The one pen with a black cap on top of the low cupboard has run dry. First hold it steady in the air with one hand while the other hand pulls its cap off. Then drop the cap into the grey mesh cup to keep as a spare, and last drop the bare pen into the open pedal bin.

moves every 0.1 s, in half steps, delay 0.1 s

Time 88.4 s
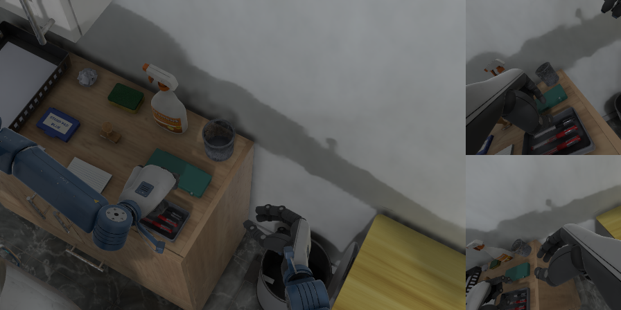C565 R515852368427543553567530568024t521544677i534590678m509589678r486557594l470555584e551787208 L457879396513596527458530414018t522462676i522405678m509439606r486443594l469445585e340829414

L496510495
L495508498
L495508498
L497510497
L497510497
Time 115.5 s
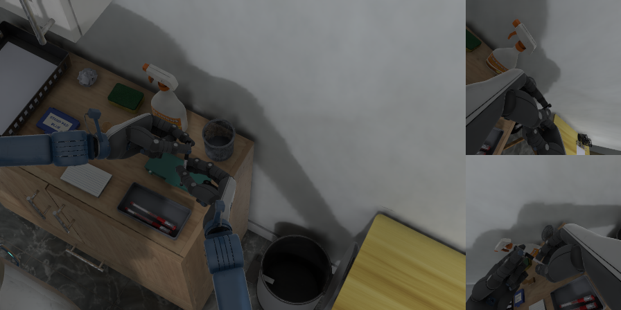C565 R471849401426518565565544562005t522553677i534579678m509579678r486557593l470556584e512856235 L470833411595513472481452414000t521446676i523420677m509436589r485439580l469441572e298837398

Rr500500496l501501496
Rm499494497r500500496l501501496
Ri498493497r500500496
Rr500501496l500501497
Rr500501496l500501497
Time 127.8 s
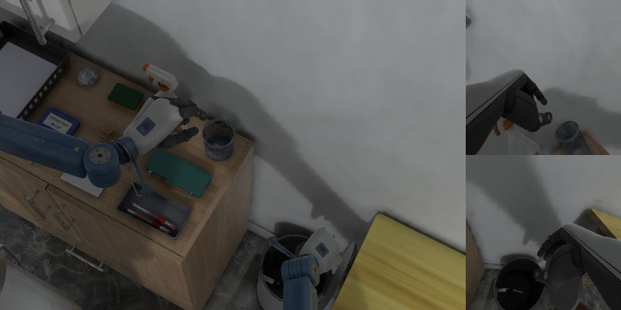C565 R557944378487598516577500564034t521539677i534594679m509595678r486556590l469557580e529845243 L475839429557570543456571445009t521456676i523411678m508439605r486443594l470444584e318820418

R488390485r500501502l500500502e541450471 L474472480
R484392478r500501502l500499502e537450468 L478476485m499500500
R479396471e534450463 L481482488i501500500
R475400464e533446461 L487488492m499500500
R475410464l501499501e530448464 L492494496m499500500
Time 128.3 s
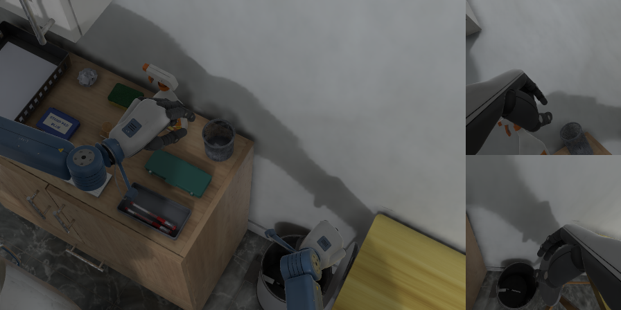C565 R554917373488598516577499564035t521538677i534594679m509595678r486557593l469556583e537832233 L469832424557570543456571445009t521456676i524411678m507438605r486443594l470444584e313818419

R475426466e524454471 L496496499i501499500m499500500
R480448473 Li501499500m499500500
R487462481 Li501499500m499500500
R492482490 Lm499500500
Lm499500500
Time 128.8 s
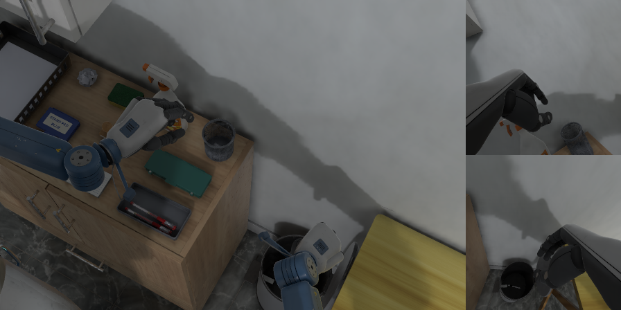C565 R549900366488598516577499564035t521538677i534594679m509595678r486557594l470555584e543821224 L468832424557570543456571445009t521456676i526411678m506438606r486443594l470444584e313817419

Li501499500m499500500
R497496499 Lm499500500
Lm499500500
Lm499500500
Li500499500m499500500
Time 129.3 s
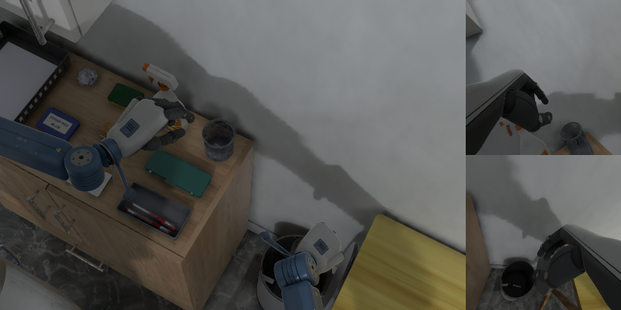C565 R549899365487598516577500564035t521538677i534594679m509595678r486557594l470555584e543821224 L468832424557570543456571445009t521456676i527411678m504438606r486443594l470444584e313817419

R497496499 Lm499500500
Li501499500m498500500
hold
hold
Li501499500m498501500
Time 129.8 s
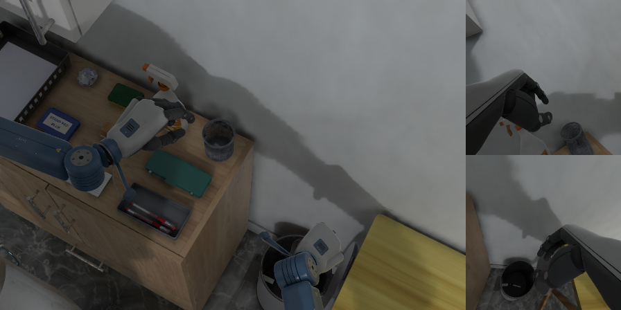C565 R549899365487598516577500564035t521538677i534594679m509595678r486557594l470555584e543821224 L468832424557570543456571445009t521456676i529412678m503438606r486443594l470444584e313817419

hold
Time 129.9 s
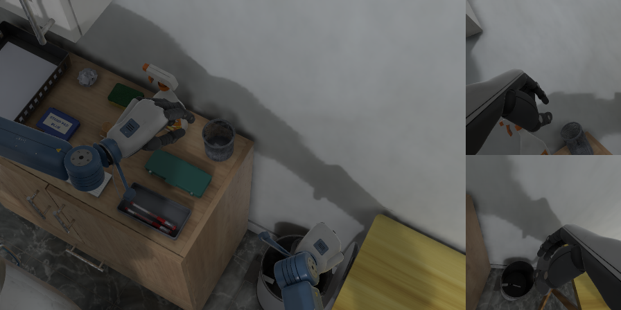C565 R549899365487598516577500564035t521538677i534594679m509595678r486557594l470555584e543821224 L468832424557570543456571445009t521456676i529412678m503438606r486443594l470444584e313817419

hold
Li500499500m498500499
hold
hold
hold
Lm499500500
hold
hold
hold
Lr499500500
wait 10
Lr499500500
done
